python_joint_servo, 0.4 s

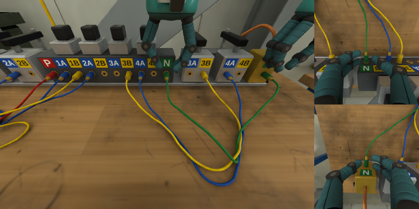R joints 69 71 -58 100 88 -89 -52, 459 -309 89, -2 0 -100, -9 100 0, 23, tips 0 -20 145, 12 19 146, -12 21 146. L joints 92 27 -74 83 87 -88 -18, 457 -25 89, 0 0 -100, 5 100 0, 24, tips 0 21 145, 12 -21 146, -12 -21 147. Torso joints 482. Base. Head 0 43. Camera 191 0 202, 73 0 -68, 0 -100 0
right.servo_j([1.204, 1.242, -1.017, 1.747, 1.540, -1.562, -0.902])
right.gripper.move(0.023)
right.move_thumb(0.000, -0.020, 0.145)
right.move_index(0.012, 0.019, 0.146)
right.move_middle(-0.012, 0.021, 0.146)
left.servo_j([1.614, 0.465, -1.293, 1.452, 1.523, -1.535, -0.310])
left.gripper.move(0.024)
left.move_thumb(0.000, 0.021, 0.145)
left.move_index(0.012, -0.021, 0.146)
left.move_middle(-0.012, -0.021, 0.147)
torso.move(0.482)
base.move(0.000, 0.000, 0.000)
head.move(0.001, 0.751)

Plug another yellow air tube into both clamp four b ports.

right.servo_j([1.248, 1.254, -0.980, 2.054, 1.591, -1.617, -0.405])
right.gripper.move(0.024)
right.move_thumb(0.000, -0.021, 0.146)
left.servo_j([1.616, 0.657, -1.255, 1.854, 1.585, -1.573, -0.288])
left.gripper.move(0.025)
left.move_thumb(0.000, 0.022, 0.145)
left.move_middle(-0.012, -0.020, 0.146)
head.move(0.002, 0.750)
